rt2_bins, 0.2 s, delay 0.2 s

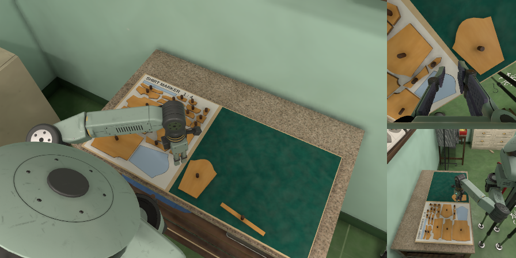R 515 101 78, 1 1 -100, -55 -84 -1, 28. Base. Camera 136 -262 1042, 44 34 -84, 59 -81 -2

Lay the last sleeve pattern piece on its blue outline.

0 125 109 123 128 127 125 196 128 128 128
